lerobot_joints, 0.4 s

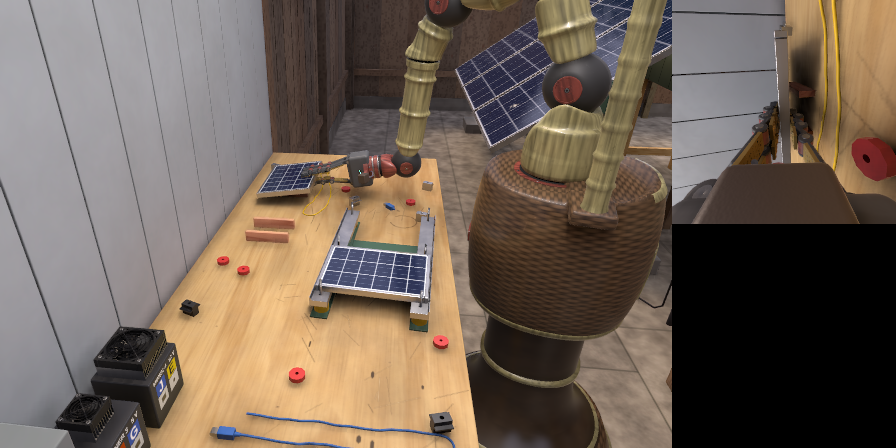R joints 18 22 73 79 -32 -74 93, 666 -53 49, 95 23 -19, -19 -5 -98, 15. Torso joints 191. Base. Camera 136 1117 584, 32 -82 -47, -93 -36 -1
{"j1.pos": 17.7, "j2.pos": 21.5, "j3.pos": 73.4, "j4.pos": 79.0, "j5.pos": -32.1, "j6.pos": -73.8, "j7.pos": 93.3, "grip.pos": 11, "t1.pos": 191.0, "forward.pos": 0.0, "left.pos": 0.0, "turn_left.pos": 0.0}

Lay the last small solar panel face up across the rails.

{"j1.pos": 18.0, "j2.pos": 21.1, "j3.pos": 75.5, "j4.pos": 77.4, "j5.pos": -32.2, "j6.pos": -76.0, "j7.pos": 93.4, "grip.pos": 0, "t1.pos": 191.0, "forward.pos": 0.1, "left.pos": 0.2, "turn_left.pos": 0.0}
